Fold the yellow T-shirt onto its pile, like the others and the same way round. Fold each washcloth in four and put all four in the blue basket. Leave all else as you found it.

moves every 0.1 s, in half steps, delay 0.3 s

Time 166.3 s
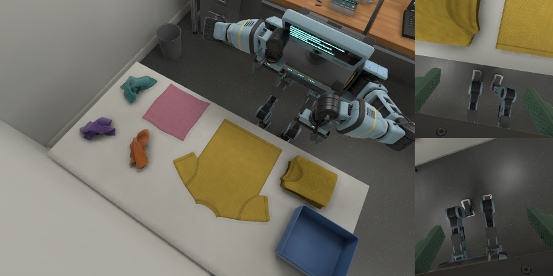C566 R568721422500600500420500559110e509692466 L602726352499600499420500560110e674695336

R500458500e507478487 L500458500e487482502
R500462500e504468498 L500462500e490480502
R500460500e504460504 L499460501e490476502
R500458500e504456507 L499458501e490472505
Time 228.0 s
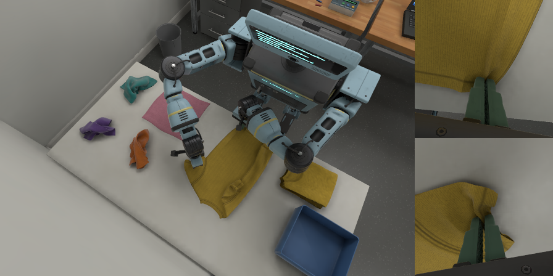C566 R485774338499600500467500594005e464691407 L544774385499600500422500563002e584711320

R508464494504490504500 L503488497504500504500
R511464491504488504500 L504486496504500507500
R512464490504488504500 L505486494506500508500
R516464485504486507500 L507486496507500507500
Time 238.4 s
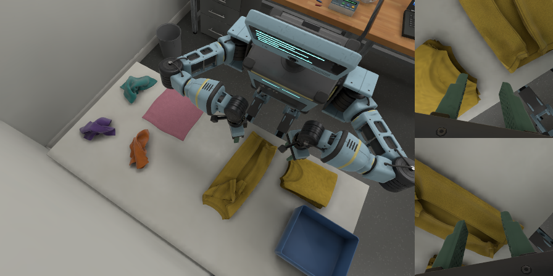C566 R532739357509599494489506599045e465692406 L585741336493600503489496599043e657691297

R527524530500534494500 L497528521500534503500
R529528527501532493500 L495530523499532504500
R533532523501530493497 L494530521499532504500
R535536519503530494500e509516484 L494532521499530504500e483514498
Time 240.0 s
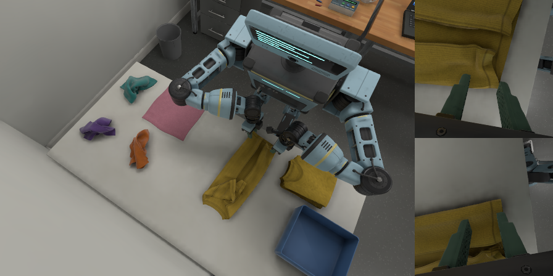C566 R557766371517598488563499578035e472712396 L581766352488599509563501578036e645708296

hold
R501522499 L498522496499500499500
R503542497 L497540492
R503530497 L498530493
R501508499
L500500500499500499497
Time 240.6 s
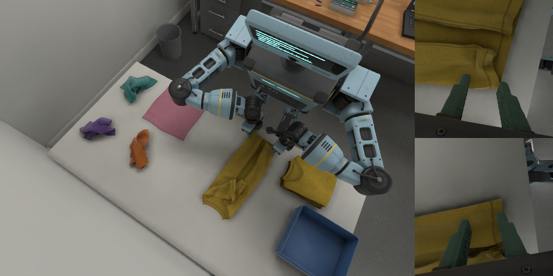C566 R557767371517598487563499578035e472713396 L580767351488599508563501578036e645709296

L500500500499500499496
hold
L500500500500500500503
hold
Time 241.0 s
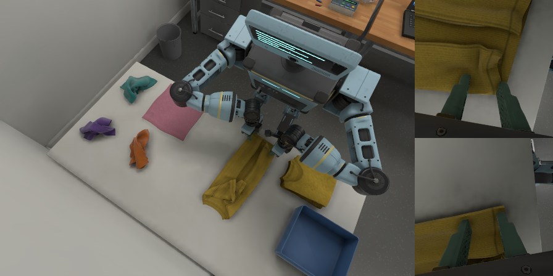C566 R557771371517598487563499578035e473716396 L580771351489599508563501578033e645712297

hold
hold
R500502500
R500504500 L500502500
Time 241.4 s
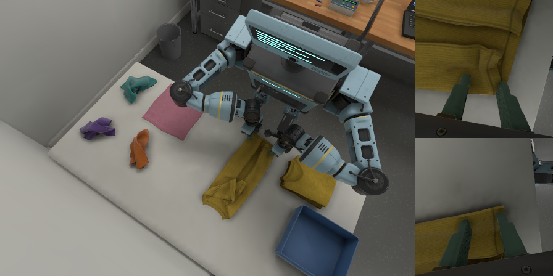C566 R557771371517598487563499578035e473716396 L580771351489599508563501578035e645712297

R500504500 L500504500
R500506500 L499506501
R501506499 L499506501
R501506499 L500506500
R503506500 L500506500
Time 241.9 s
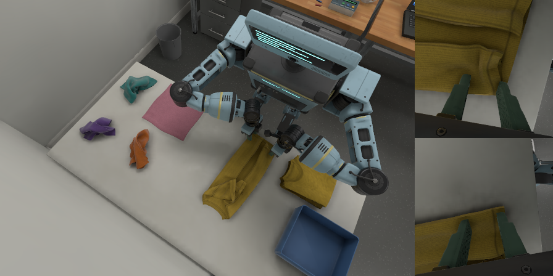C566 R557772371517598487563499578035e473716397 L580772351489599508563501578035e645712297

L500506500
R500504500 L499506501
L499506501
R500502500500500500494 L500506500501500501494
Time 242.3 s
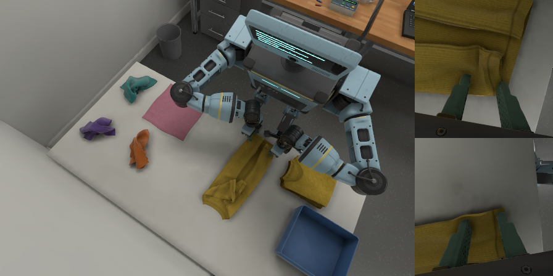C566 R558773371517598487563499578035e473717396 L580773351489599508563501578035e644713297

R500504497 L499506499
R498504496500500500490 L497506497500500500490
R497504494 L496504496
R496506493500500500495 L496506496501500499494
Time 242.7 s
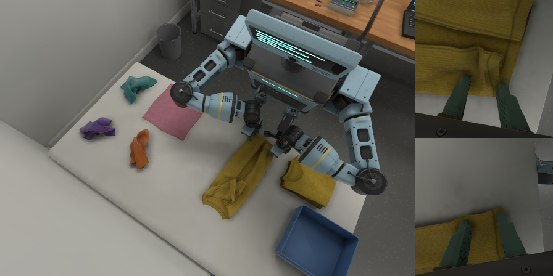C566 R558774371517598487563499578029e473717396 L580774351489599508563501578030e645713297

R496504493 L496506493
R494504495500500500494 L496504493500500500494
R494506495 L496506493
R496506493500502500495 L496506496500500500496
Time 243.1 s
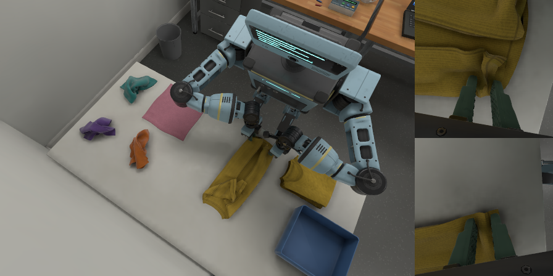C566 R557774370517598487563499578020e473717397 L579774350489599508563500578019e644713297

R496506493 L494506495
R494506495501500501497 L496506493500500500496
R493506493 L496504493
R496506493 L497506494
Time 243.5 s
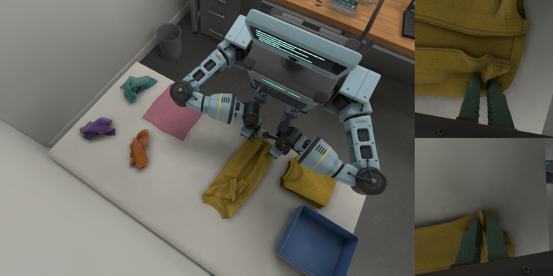C566 R556774369517598487563499578009e473717397 L578774349489599508563501578011e644713297

R497506494 L496506496500500500495
R497506497
hold
hold
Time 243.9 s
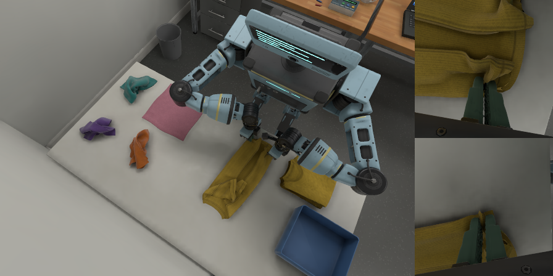C566 R556774368517598488563499578007e472717397 L578774348489599508563501578002e644713297

hold
hold
hold
hold
hold
hold
hold
hold
hold
R499508499
hold
R499506499
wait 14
R499508499
hold
R499506499
hold
hold
hold
hold
hold
hold
hold
hold
hold
R499508499
hold
R499506499
hold
hold
hold
hold
hold
hold
hold
hold
R496494496 L497494494
R496482493 L496482493
R494472492 L494472492501500499500
R494466492 L494468492
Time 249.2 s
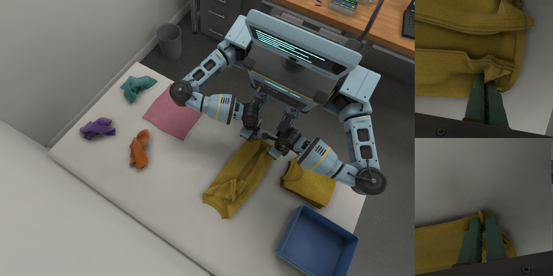C566 R556774368517598488563499578007e472717398 L577774348489599508563501578002e644713297

R493466490501500499500 L493466490503500500500
R491466489 L493466490
R490464488501500499500 L491466486501500499500
R490464485 L490466485
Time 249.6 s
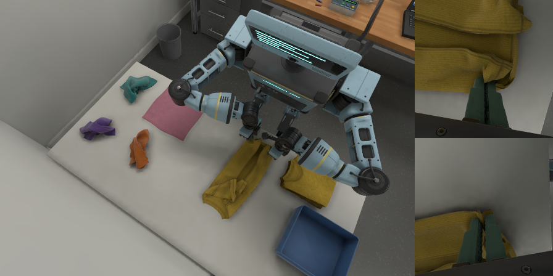C566 R554768366516598488563499578006e472713397 L576768346490599508563500578002e644710296

R487464482501500499500 L487466485501500499500
R485464481 L487466482
R484464479501500499500 L484464479503500497500
R482466478504500498500 L484464477
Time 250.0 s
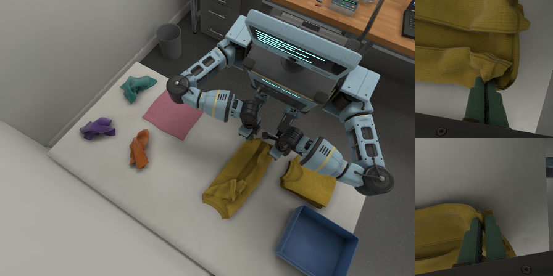C566 R552760363518598489563498578006e470709398 L574761344490599510563499578002e644705296

R482466475 L482466475503500500500
R481466474501500499500e497474503 L481468474503500500500e494478500
R478468471501500499500 L478470471e489478500
R475470468501500499500 L476470470501500499500e486482501
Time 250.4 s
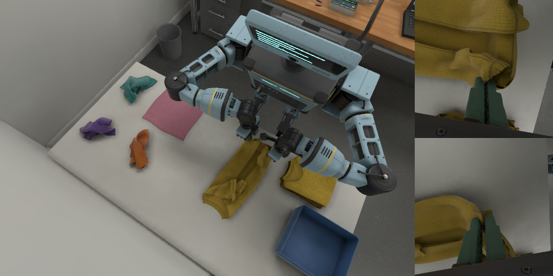C566 R549752359519598491563495578006e469704399 L571753339492599511563496578002e643701296

R473472467503500497500 L478472468503500497500
R473472464 L476474467
R473476464501500499500 L473478464503500497500
R472478463503500500500 L473480461
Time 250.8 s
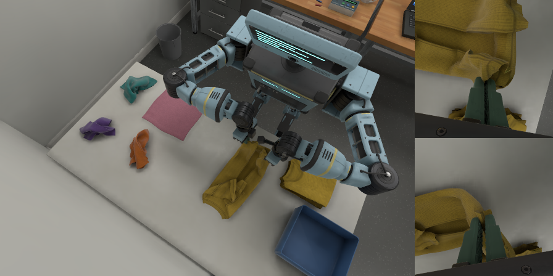C566 R544745353520598492562494578006e468700399 L566746333492599513563495578002e641697295

R470482461503500500500 L473484461503500500500
R470486461503500497500 L472486460503500500500
R469490460 L470490461503500497500
R469492460501500499500 L470492461503500497500e472488504
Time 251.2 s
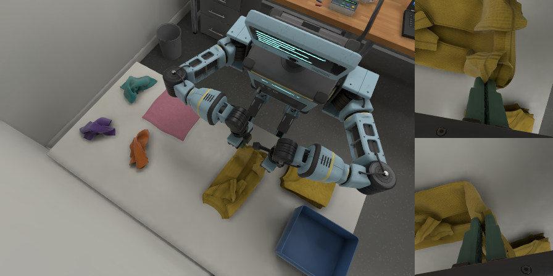C566 R538740345521598494562491578006e469698399 L561741325495599515563492577002e637695296

R469496460503500500500 L470496461
R470500459504500498500 L472498460501500499500
R470504459 L472506460503500497500
R469506460501498499500 L472506460
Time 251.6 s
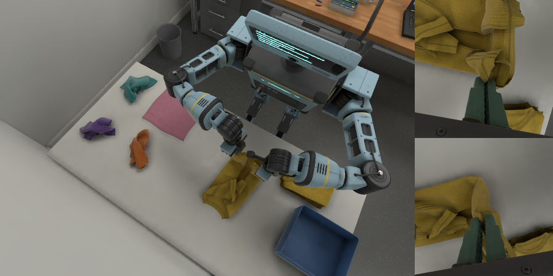C566 R531737336523597496562489578006e470697397 L554738317496598518563489577002e632694296

R469510463501500499500 L472510463503500500500
R472514463501500499500 L473514464
R472516463501500499500 L473518464501500499500
R473518464501500499500 L475518466503500497500
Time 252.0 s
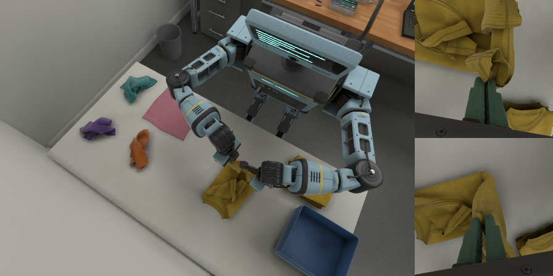C566 R524737327524597498561486578006e473697394 L548738308497598519563487577002e626694297

R473522467501500499500 L476520467
R475524468501500499500 L478524468501500499500
R478526471501500499500 L479528472
R479528472503500500500 L481528474501500499500
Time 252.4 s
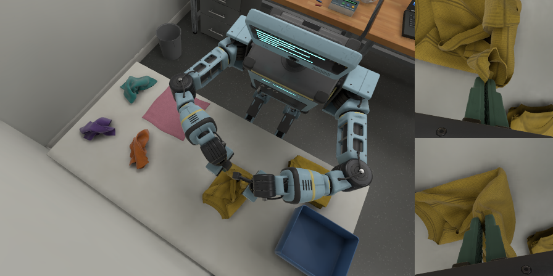C566 R518741319526597500561484578006e476699390 L542742300499598522562484576002e619696299

R479530475 L482528475
R481530477501500499500 L482530478501502499500
R484532479 L484532479
R485534481 L485532481501500499500
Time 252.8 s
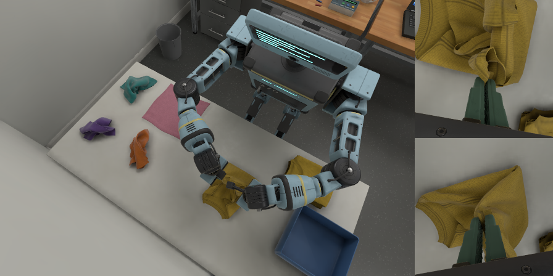C566 R513747312527596502561481577006e480701386 L538747294500597523562482576002e612699301

R487532482500500500500 L488532483
R488532483501500499500 L490532485
R488534486 L491532486501500499500
R491532489 L491532489
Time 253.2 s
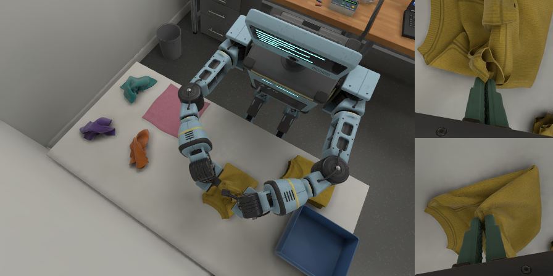C566 R509754307528596503560480577006e484704383 L534754289501597525563480575002e605702304

R493530490500500500500 L493532490
R494532492 L494530492500500500500
R494532492503498500500 L496528493
R496528493 L497526494501500499500
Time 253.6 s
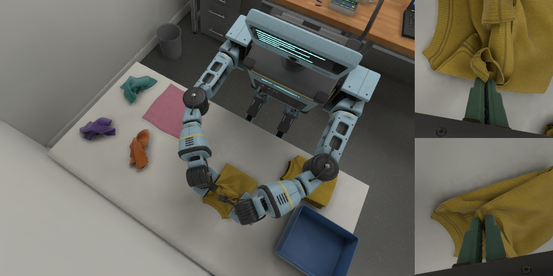C566 R507761304529596504560479577006e489707380 L532761286502597526563479575002e599706308

R497516497500500500500 L497518497
hold
hold
L501498499
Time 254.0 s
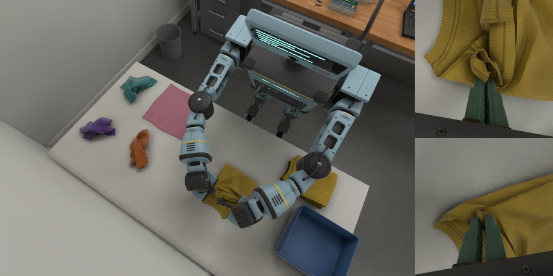C566 R506767303530595505559477577006e494710377 L531768284502596526562478575002e594709311

hold
hold
R500500500
R500500497497500503500 L499500499497500503500
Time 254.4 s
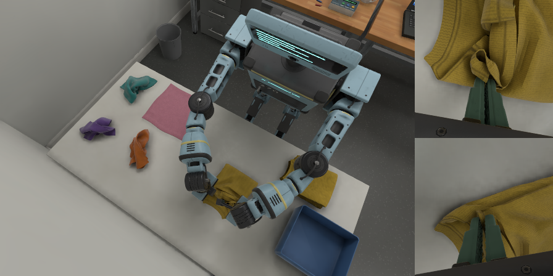C566 R506768303530595505560478577006e494710377 L530769284503596526562478575002e594709312

R497500494492502506500 L497502494490500507500e530494476
R494500495492502506500 L496502493490500507500
R493500493496500504500 L494500495496500504500
R494500492499500501506 L493500493499500501510
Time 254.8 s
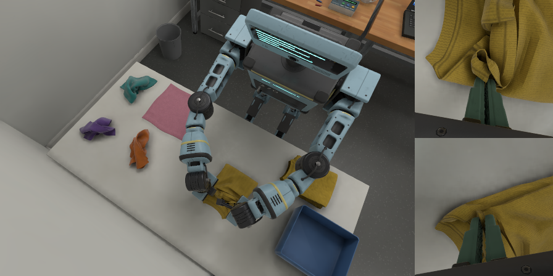C566 R506768302528596503560480577006e494710377 L530768284501597524563480575002e595709311

R496502493 L496502493
R496502493500500500511 L496502493500500500517
R494500492 L494500495
R496498493500500500504 L494500495500500500503
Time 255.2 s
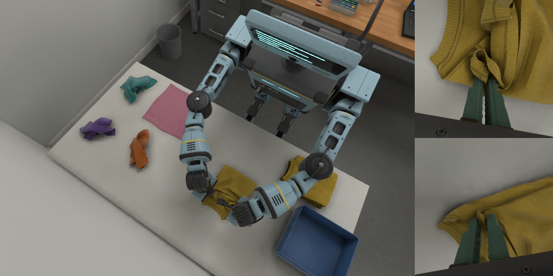C566 R504768301526597500561484577012e492710378 L529769282498598521563485576012e597708309

R496498496 L497498494
L497498497
hold
hold
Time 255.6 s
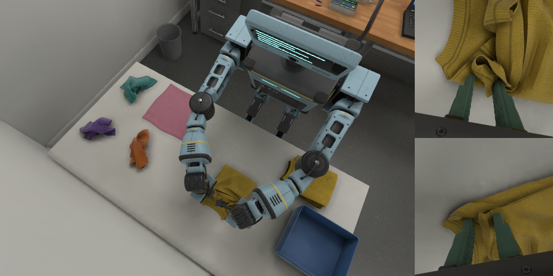C566 R503768299526597500561484577026e495710376 L528769281498598521563485576025e594708311

hold
R497500494497500503500 L496500496497500503500
R494500492493500504500 L494500492493500504500
R494500492492500506500 L494500492492498506500
R491500492490502507500 L493500490490498507500
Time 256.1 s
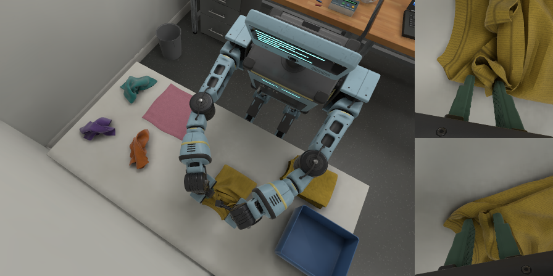C566 R503768299526597500561484577026e495710376 L528769281498598521563485576025e593708312

R491500489489502509500 L491500489490500507500
R491500489489500509500 L492500488489500509500
R490500488489500509500 L491500489489498509500
R490498488488502508500 L491500486488498508500
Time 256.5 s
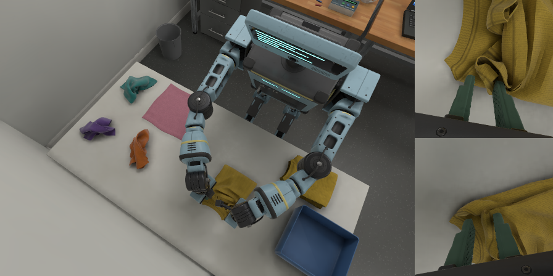C566 R502768297521598494562491578026e492710378 L526769279494599515563492577025e596708310

R490500488488502508500 L490500488488500508500
R490498488489502509500 L490498488489500509500
R491494486489500509500 L490494488488498510500
R491488486488500508500 L490488485488498510500
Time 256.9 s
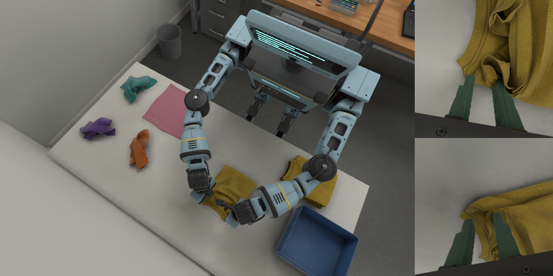C566 R500768295515598485563502578026e489709380 L524768276487599507563503578025e600708307

R488480489488502508500 L491478486489498509500
R490470490489502509500 L490470490490500507503
R496466496 L497468497e510476493
R500466506501500499503 L507466501501500499500
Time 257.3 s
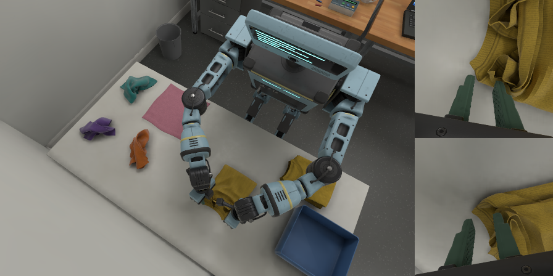C566 R497767292509597477563513577026e486709382 L522767273480598497561515578025e603707305

R503464514504500496500 L514462505504500496500
R506462520504500496500 L517462511504500496500
R508462524506500497500 L522462515506500497500
R508464524506498497500 L523466513506500497500
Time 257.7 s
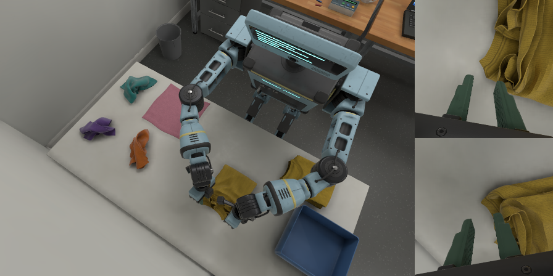C566 R496760291505596473563518575029e484705383 L522760272478597493561519577028e606703304

R506478514 L514478508
R500494506
hold
R500500500
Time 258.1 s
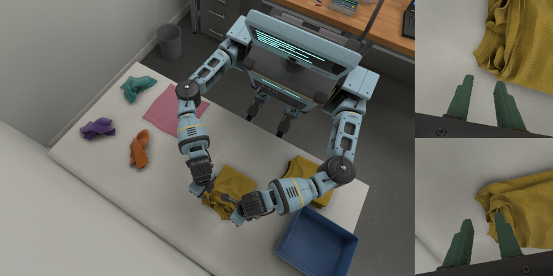C566 R498751296508597476563514576029e481701386 L526752275480598497561515578028e610699302

R502500504 L499500504500500500495
R504498523e481492518 L500504530500500497500
R503498547500500500504 L498508555501500493490
R505496568 L497512565501500493500
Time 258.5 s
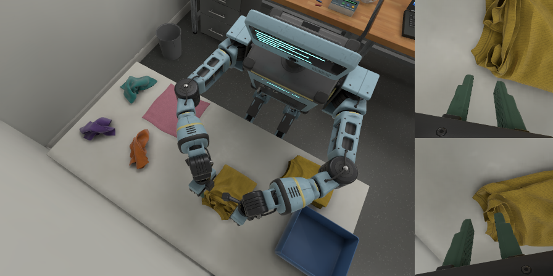C566 R498751297508597476563513576029e480701386 L527751275481598497561514578028e610698302

R506496582500502500503 L495516564501502493484
R507494589499502501500 L495518553503502491500
R509492593 L490518543503500491491
R509494590500500500500 L488522530e479502508
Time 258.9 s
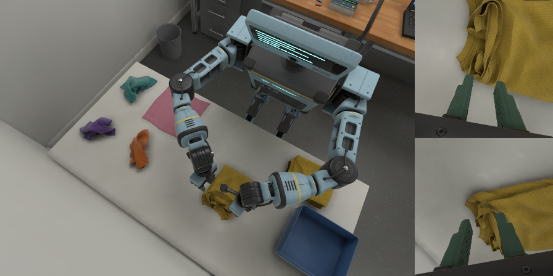C566 R499750306508597476563514576033e473700394 L526753285484599497562512578028e610698301

R507494583499500499504 L487528520500500497500
R507494572 L485534510
R506496558500500500500e482490543 L485538508501500499493
R503500532 L487534502
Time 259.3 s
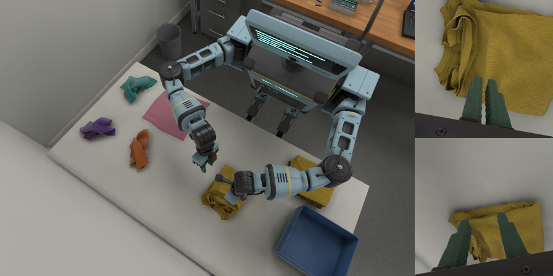C566 R500749325506596475564516575036e462699409 L524757295489599499563508578006e607699303

L489526498
R500500500 L487514491
L485506484
L482502478
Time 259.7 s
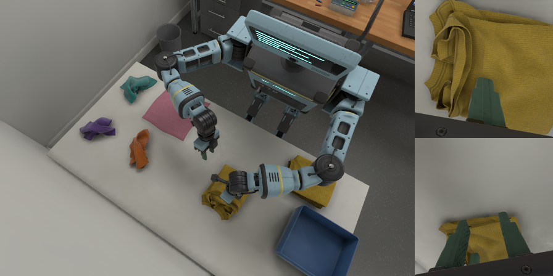C566 R501748338506596473564517575040e458698419 L521765297491600499563507578000e603703305

L479502475
R500500500 L478504474499500501500
L479506475497500503500
L482508478493500504500
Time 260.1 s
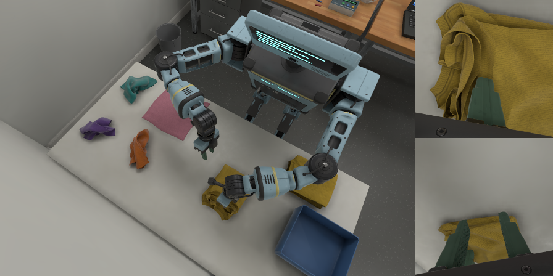C566 R501748338506596474564516575040e458698419 L518767293491600499563507578000e598705308

L485510481493500504500
L488512483493500504500
L490512485493500504500
L493512490
